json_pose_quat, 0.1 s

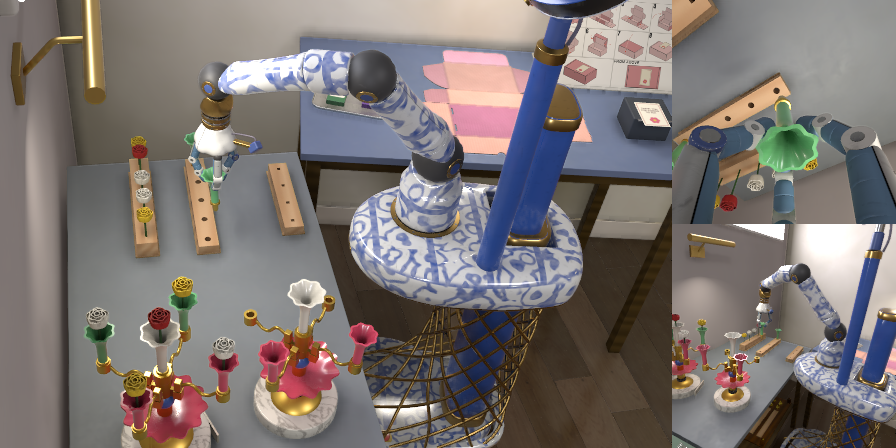R 538 -2 230, 1 2 -100, 77 64 2, 23, tips 0 -17 146, 17 11 146, -18 10 147. Base. Camera 465 1489 1489, -10 -73 -68, -99 5 10
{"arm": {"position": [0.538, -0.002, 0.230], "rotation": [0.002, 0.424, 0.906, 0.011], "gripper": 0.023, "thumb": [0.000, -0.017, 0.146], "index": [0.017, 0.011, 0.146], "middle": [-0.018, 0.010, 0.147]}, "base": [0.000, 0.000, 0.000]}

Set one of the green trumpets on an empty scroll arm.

{"arm": {"position": [0.527, 0.047, 0.245], "rotation": [-0.001, 0.424, 0.906, 0.015], "gripper": 0.008, "thumb": [0.000, -0.015, 0.145], "index": [0.009, 0.007, 0.143], "middle": [-0.009, 0.008, 0.143]}}
